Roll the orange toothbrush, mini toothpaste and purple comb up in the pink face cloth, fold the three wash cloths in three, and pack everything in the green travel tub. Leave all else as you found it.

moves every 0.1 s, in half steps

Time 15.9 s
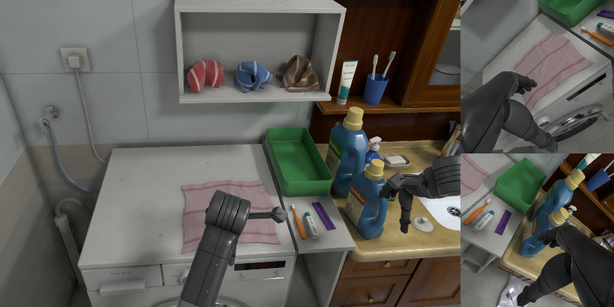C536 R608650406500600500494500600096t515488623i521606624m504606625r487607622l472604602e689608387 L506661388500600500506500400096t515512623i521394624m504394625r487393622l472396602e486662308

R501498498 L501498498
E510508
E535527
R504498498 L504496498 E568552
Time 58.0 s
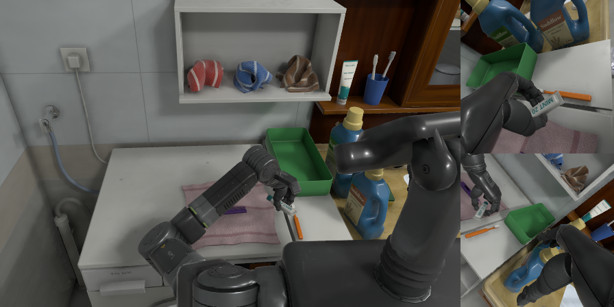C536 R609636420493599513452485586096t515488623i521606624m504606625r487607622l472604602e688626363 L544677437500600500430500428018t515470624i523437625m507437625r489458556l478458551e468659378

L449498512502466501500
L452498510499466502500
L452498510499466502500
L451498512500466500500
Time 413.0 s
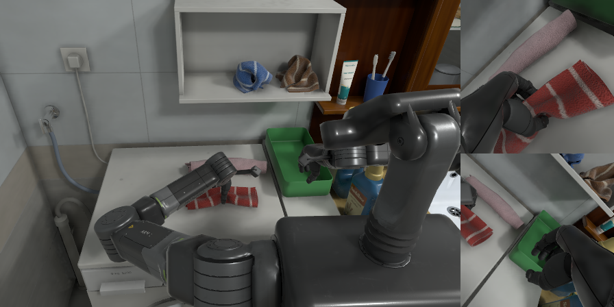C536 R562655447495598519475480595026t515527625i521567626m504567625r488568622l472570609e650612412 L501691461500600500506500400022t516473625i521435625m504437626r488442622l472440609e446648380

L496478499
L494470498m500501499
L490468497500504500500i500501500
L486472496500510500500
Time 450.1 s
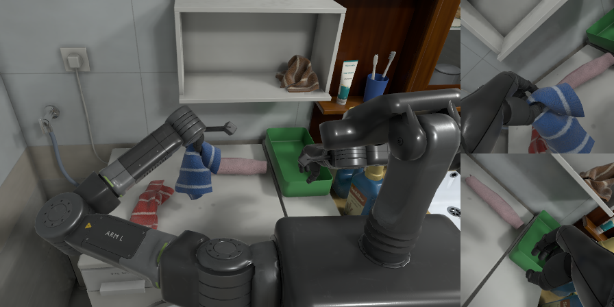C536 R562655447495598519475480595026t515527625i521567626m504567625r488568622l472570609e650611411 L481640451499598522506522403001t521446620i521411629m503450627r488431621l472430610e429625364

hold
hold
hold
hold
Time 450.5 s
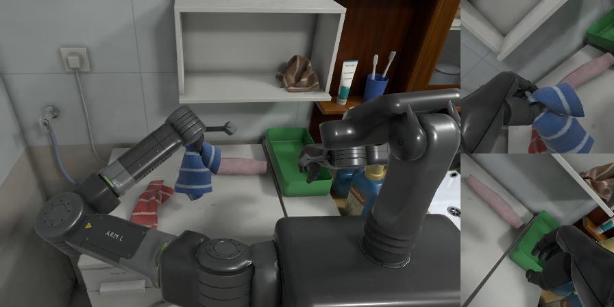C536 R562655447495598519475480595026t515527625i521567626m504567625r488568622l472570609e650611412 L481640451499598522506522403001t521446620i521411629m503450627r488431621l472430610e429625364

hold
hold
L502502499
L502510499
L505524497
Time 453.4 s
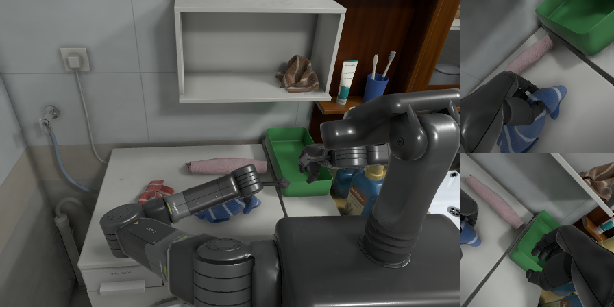C536 R562655447495598519475480595026t515527625i521567626m504567625r488568622l472570609e650611412 L517684446499600510505510401001t521446620i521411629m503450627r488431621l472430610e448648382

hold
hold
hold
L499498498
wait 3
Lt496499499m501504497r500498501l500498500
Lt495519505i500496499m500485501r499489501l500489501
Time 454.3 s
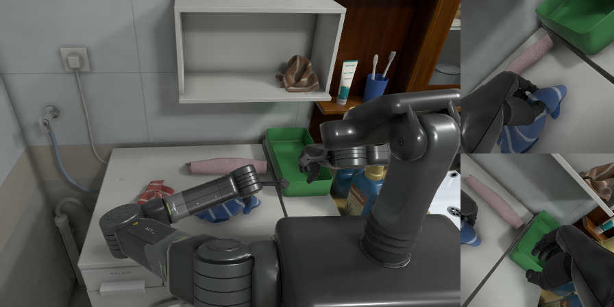C536 R562655447495598519475480595026t515527625i521567626m504567625r488568622l472570609e650611412 L517684446499600510505510401001t521446620i521411629m503450627r488431621l472429610e448648382

Lt494540506i500497497m500463501r500482501l500482500
Lt494549506i500494497m500460501l500481498
Lt496543500m502473497r500486499l501489498
Lt499521498i500499498m501485496l500494498
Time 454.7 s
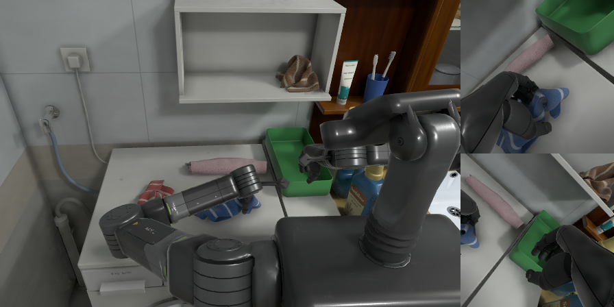C536 R562655447495598519475480595026t515527625i521567626m504567625r488568622l472570609e650611412 L517684446499600510505510401066t515490626i521406626m503414627r488413622l472409609e448648382

Lm501491497
Lt500501500i500504500m501491498
L502498501i500504500r500499500
Li499504500
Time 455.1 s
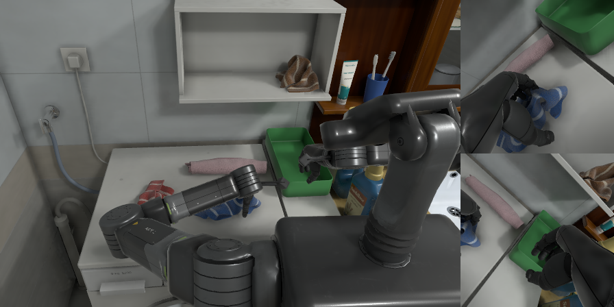C536 R562655447495598519475480595026t515527625i521567626m504567625r488568622l472570609e650611412 L517684446499600510506510401077t515499624i522406625m504406624r487408622l472406608e448648382

L502500499i499504500m501497500
Li499504501m501498501
Lm501499501
L502498499i499503501m501500501
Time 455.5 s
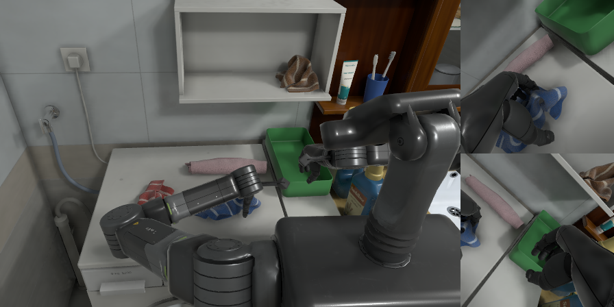C536 R562655447495598519475480595026t515527625i521567626m504567625r488568622l472570609e650611412 L517684446499600510505510401077t515499624i522409625m504405624r487408622l472406608e448648382

Lm500501501
L502500499i498501500m500501501
Lm500501501
L503500497i499499500m501501501
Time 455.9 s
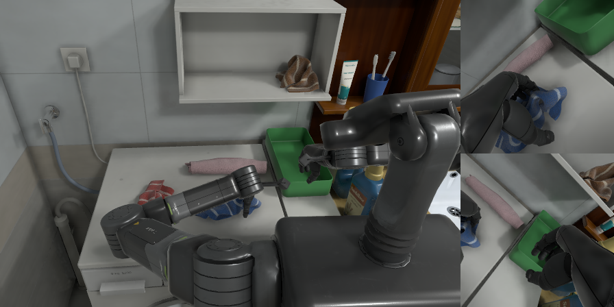C536 R562655447495598519475480595026t515527625i521567626m504567625r488568622l472570609e650611412 L518684447499600510505510401075t515499624i521411626m504406625r487408622l472406608e449648382

Lm501501500
L502498499m501502500
L502498499i499498499
L502500499
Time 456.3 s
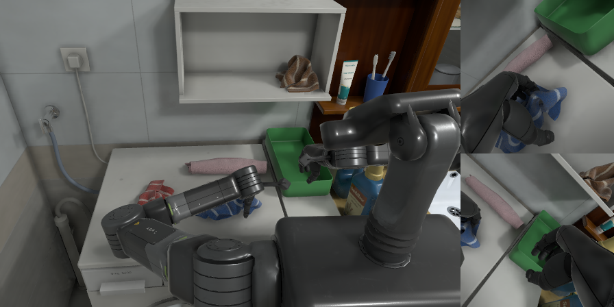C536 R562655447495598519475480595026t515527625i521567626m504567625r488568622l472570609e650611412 L518684446499600510505510401075t515499624i521411626m504407626r487408622l472406608e449648382

L502500499i499497499m501503500
hold
Li499496500
Lm501504500
hold
Lm501504499
Li499496499
L501494498m501504499
L499486498
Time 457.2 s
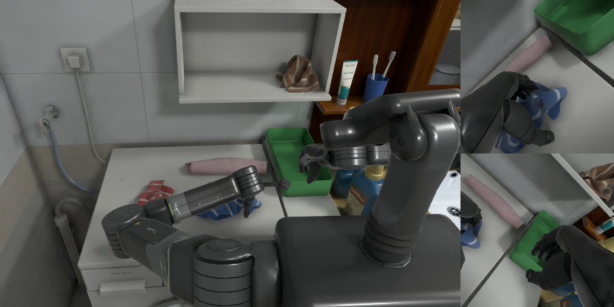C536 R562655447495598519475480595026t515527625i521567626m504567625r488568622l472570609e650611412 L518684446499600510505510401075t515499624i521408625m504408625r487408622l472406608e449648382

L497470497
L492454498m501503500
L488440499
L486436498i500497500
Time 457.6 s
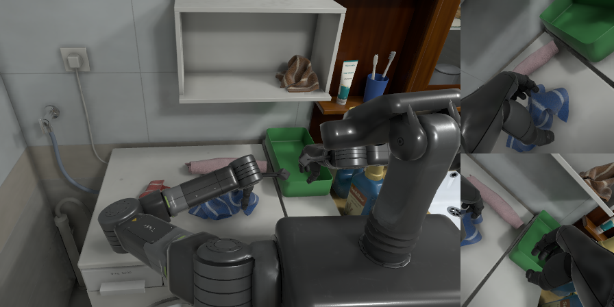C536 R562655447495598519475480595026t515527625i521567626m504567625r488568622l472570609e650611412 L516674446499600510506510401075t515499624i521408625m504408625r487408622l472406608e448645383

L483436495m501503501
L477446492
L466460489500504500500
L452474486500508500500i499499500e457472460
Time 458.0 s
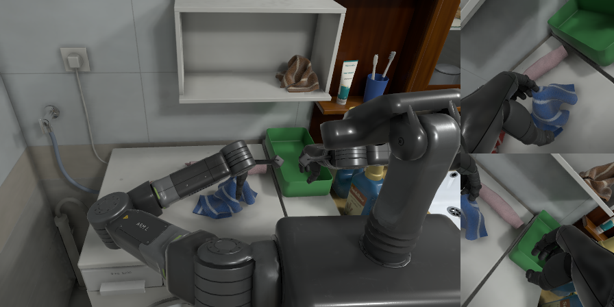C536 R562655447495598519475480595026t515527625i521567626m504567625r488568622l472570609e650611412 L510665445499600510504510401076t515499624i521406625m504410626r487408622l472406608e444640381

L443488481498510499500i499500500m501501500
L438494478498510499500
L436498475498510499500i499501500m501500500
L436498477500510500500
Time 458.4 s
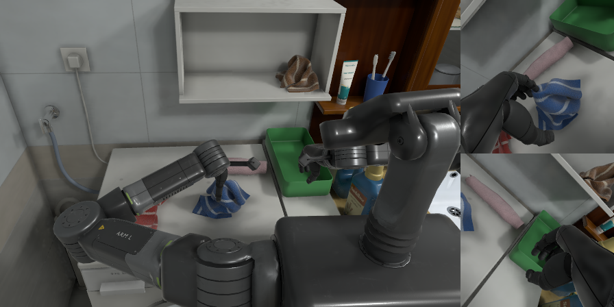C536 R562655446495598519475480595026t515527625i521567626m504567625r488568622l472570609e650611411 L497664440500600509496509400075t515499624i521407625m504410626r487408622l472406608e433635368

L437498480500510500500m500499500
L437498480500510500500i499501500
L440498478498508499500i499502500m500498500
L443498479498508499500
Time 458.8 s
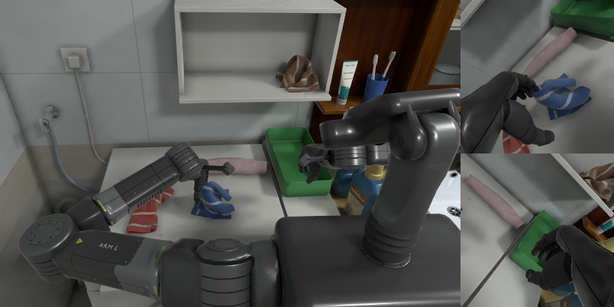C536 R561655447495598519475480595026t515527625i521567626m504567625r488568622l472570609e650611411 L483664436501600508489508401075t515499624i521407625m504410626r487408622l472406608e426629353

L453496484500508500500m501497499
L468496488i499503500
L484498492500502500500m501496499
hold
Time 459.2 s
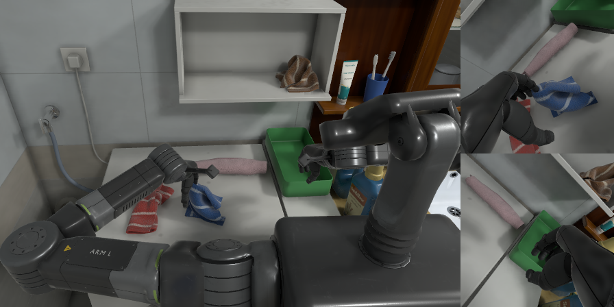C536 R561655446495598519475480595026t515527625i521567626m504567625r488568622l472570609e650611411 L477664434502600508486508401075t515499624i521407625m504409625r487408622l472406608e423625345

Lm500496500
Li499503500
hold
hold
Li499503501m501498501
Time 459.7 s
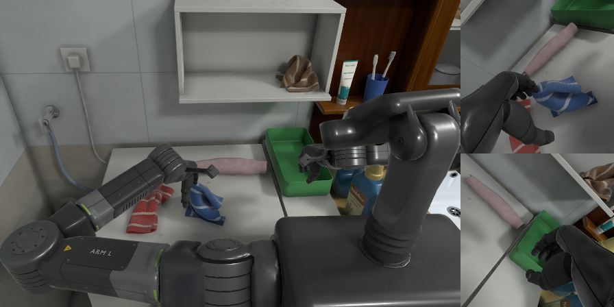C536 R561655446495598519475480595026t515527625i521567626m504567625r488568622l472570609e650611411 L477664434502600508486508401076t515499624i521408625m504408625r487408622l472406608e423625345

hold
Li499502501
hold
hold
Li499502500m500499500
hold
hold
Li499501499m501500499
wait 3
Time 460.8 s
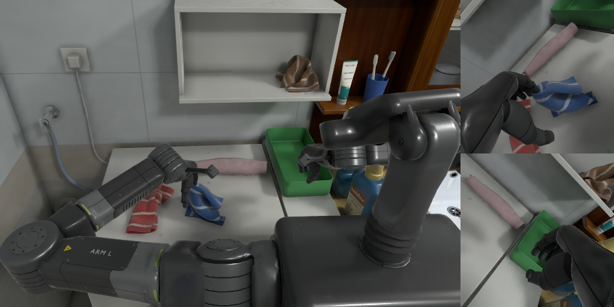C536 R561655446495598519475480595026t515527625i521567626m504567625r488568622l472570609e650611411 L477664434502600508486508401075t515499624i521409625m504408625r487408622l472406608e423625345

Li499500500
hold
L504498499i500499500
L508498502
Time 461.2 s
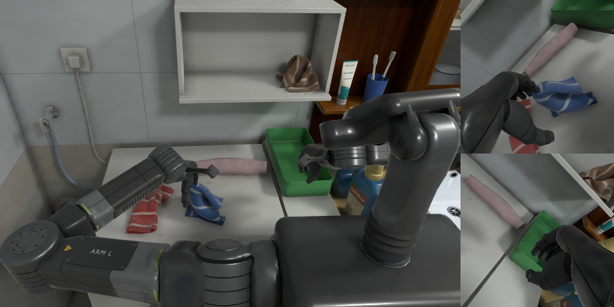C536 R561655446495598519475480595026t515527625i521567626m504567625r488568622l472570609e650611411 L477664434502600508486508401075t515499624i521409625m504408625r487408622l472406608e423625345

L513498507m501500501
L521500514499496502500i500499501
L529502522
L538502528500494500500
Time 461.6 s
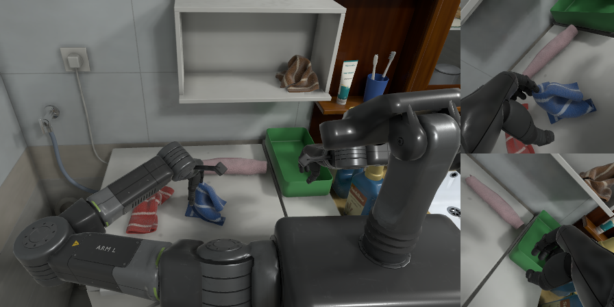C536 R562655446495598519475480595026t515527625i521567626m504567625r488568622l472570609e650611411 L482665438501600508488508401076t515499624i521408626m504407626r487408622l472406608e425628351

L540502531500494500500i499500500
L541502531500494500500m500502500
L543502532500494500500e527516556
L543504532502494501500m500502499
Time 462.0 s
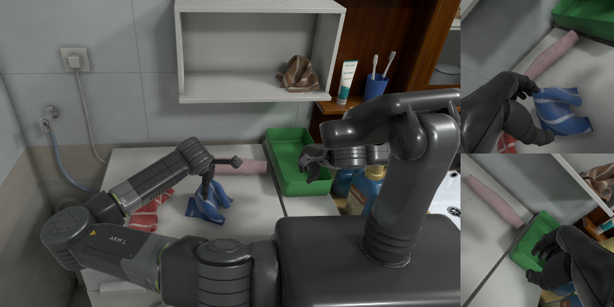C536 R562655447495598519475480595026t515527625i521567626m504567625r488568622l472570609e650611411 L490666445501600507493507401075t515499624i521409626m504408626r487408622l472406608e430633363

L543504532502494501500i499499499
L541506531500494500500
L540510531500492500500i499498499m501501500
L538514530502492501500
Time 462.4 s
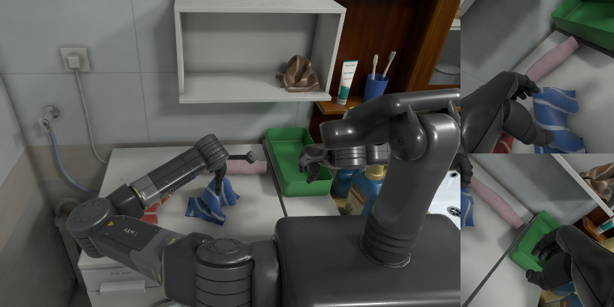C536 R562655447495598519475480595026t515527625i521567626m504567625r488568622l472570609e650611411 L499668452501600508498508400075t515499624i521409625m504408625r487408622l472406608e437637373

L537516532502492501500i500498500
L535520532500492500500i500498500
L536520530500492500500
L528526526500492500500
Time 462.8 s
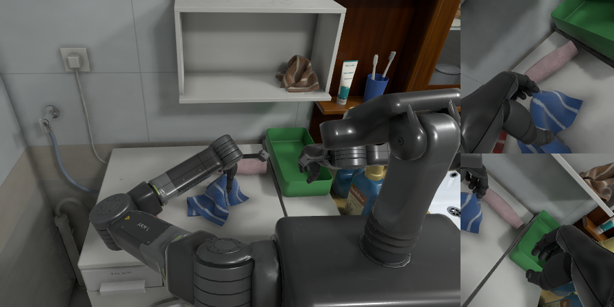C536 R562655447495598519475480595026t515527625i521567626m504567625r488568622l472570609e650611411 L506673460500600508504507400075t515499624i521408625m504408625r487408622l472406608e445641382

L520530520502494501500
L510534511
L501534504
R501498498 L496526499i499498500
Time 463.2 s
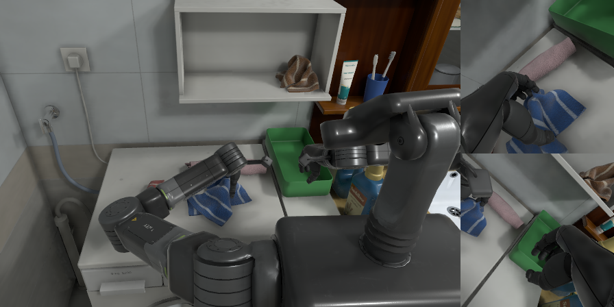C536 R562655447495598519475480595026t515527625i521567626m504567625r488568622l472570609e650611411 L507680462500600508506508400076t515499624i521408625m504408625r487408622l472406608e448645383

L497518497500500500500
hold
Lm501502500
Li500498500
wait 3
Li499499501m500508500r500509500l497499500
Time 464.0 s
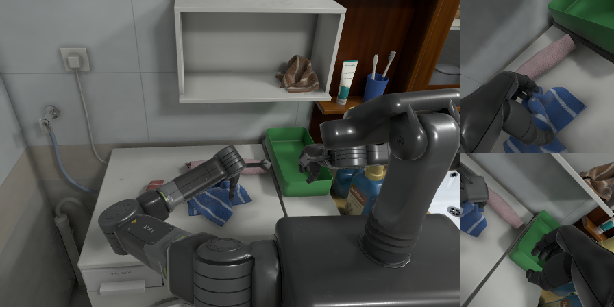C536 R562655447495598519475480595026t515527625i521567626m504567625r488568622l472570609e650611411 L507682462500600508506508400076t515499624i521408626m504408625r487408622l472406608e448646383

Li500491498
Lm500508500r500509500
Li501491498m500507500r500508500l499500500
Li501492498m500507500
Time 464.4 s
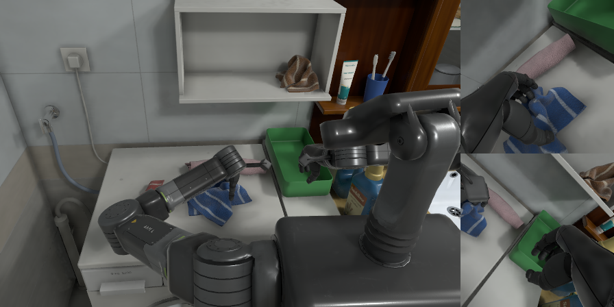C536 R562655447495598519475480595026t515527625i521567626m504567625r488568622l472570609e650611411 L507682462500600508506508400076t515499624i521399624m504416625r487418622l469406607e448646383

hold
Li500494498r500501500
Ll500501500
Li500497499
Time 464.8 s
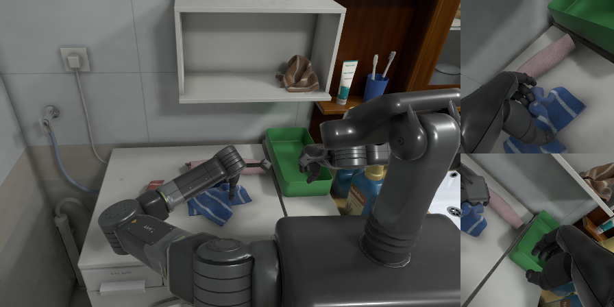C536 R562655447495598519475480595026t515527625i521567626m504567625r488568622l472570609e650611411 L507682462500600508506508400077t515499624i522392622m504422625r487422622l469406608e448646383

Li500498499l500501500
Li500498500l501504501
Ll501505501
Li500499500l501505501
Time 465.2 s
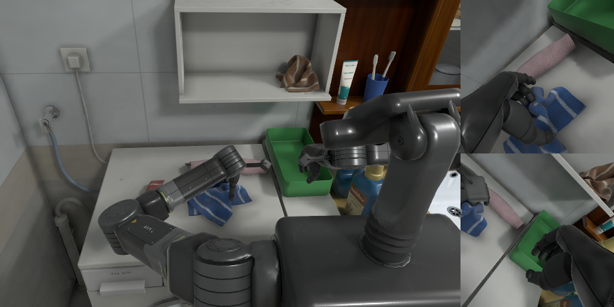C536 R562655447495598519475480595026t515527625i521567626m504567625r488568622l472570609e650611411 L507682462500600508506508400078t515499624i522389622m504422625r487422622l470411609e448646383

L501490498500498500500i500496498l501504501
L501480496i500495498l501504501
L499470496500498500500i500497499
L497466495500496500500i500498499e496480507
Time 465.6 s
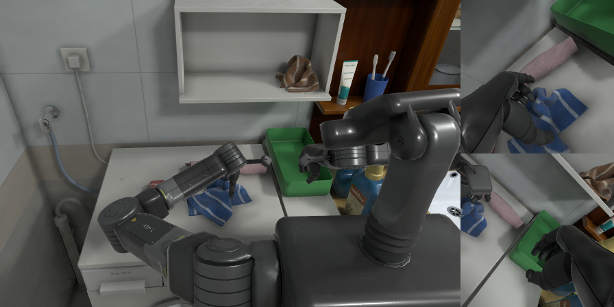C536 R562655447495598519475480595026t515527625i521567626m504567625r488568622l472570609e650611411 L506678462500600508507508401081t515499624i522384620m504422625r487422622l471415610e448645383

L499464496500496500500i500499499
L500464494500496500500
L500468494500496500500i500496498l500501500
L499474496i500496498
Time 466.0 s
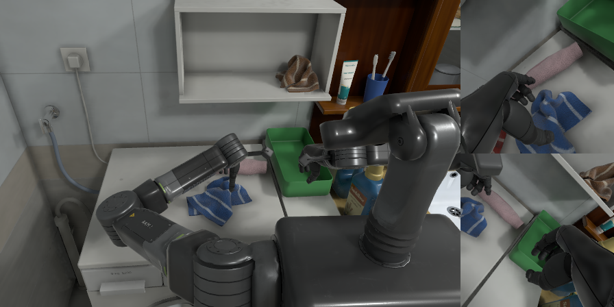C536 R562655447495598519475480595026t515527625i521567626m504567625r488568622l472570609e650611412 L506671461500600508510508401080t515499624i522385620m504422625r487422622l471416610e447641384

hold
L501494498l501501500
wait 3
L500498494500496500500t500497500i499514506m500503500r500503500
L499500489500490500500t500492500i499520506m500505500r500505500l500506499
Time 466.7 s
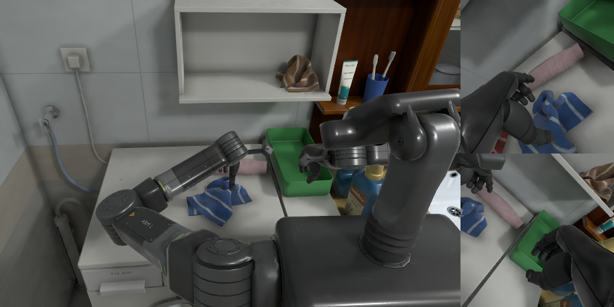C536 R562655447495598519475480595026t515527625i521567626m504567625r488568622l472570609e650611412 L506670461500600508511508401080t515498624i522385620m504422625r487422622l472417610e447641385

L496502483500484500500t500488500i499521505m500505500r500505500l500510499
L494502476500480500500t500488500i500516502m500505500r500505500l500510500
L493504469498474499500t500489500i500513500m500505500r500505500l500505500
L492504469498472499500t500490500i500512500l500502500
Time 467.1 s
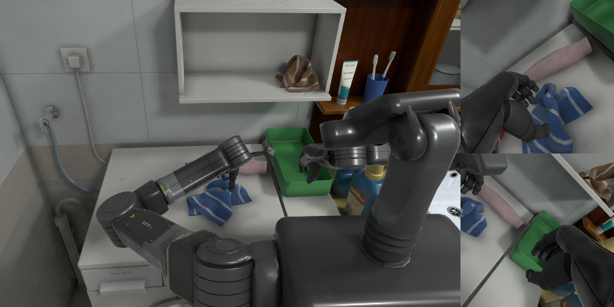C536 R562655447495598519475480595026t515527625i521567626m504567625r488568622l472570609e650611412 L505671457499600508523508403054t515487624i521407625m504428625r487428622l472427609e447642384

L492504467498472501500t500490500i500511500l500501500
L490504466498470501500t500497500i500512500
L492506467498470499500t500496500i500512500
L492504469500472500500t500501500i500508500
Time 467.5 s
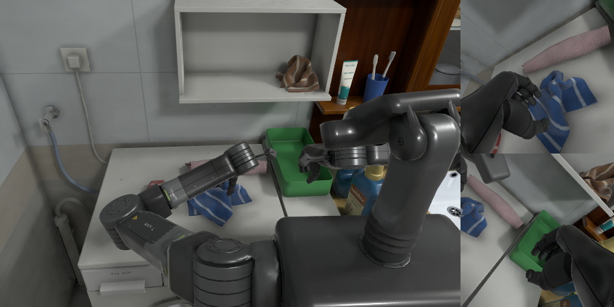C536 R562655447495598519475480595026t515527625i521567626m504567625r488568622l472570609e650611412 L502673449498600506546506411035t515478625i521424625m504431625r487431622l472429609e449644384

L492504467498472499500t500493499i500500499m500502500
L492506469498472499500t500498500i500502500m499500500
L493510469498472499500t500497500m500501500e509508504
L494516474498472501500t501492498i500507499m500502499e509502506
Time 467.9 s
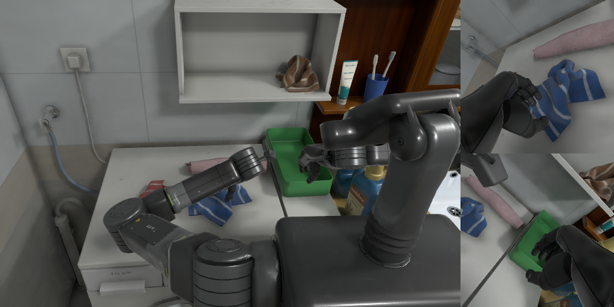C536 R562655447495598519475480595026t515527625i521567626m504567625r488568622l472570609e650611412 L501675443497600504563505423029t515474624i521428625m504432625r487431622l472429609e450647385

L497524479498472501500t500501500i500503500m500499500e505486512
L499530481500472500500m500499500e500470515
L498536485500472500500e502470517
L499536487500474500500e506480516
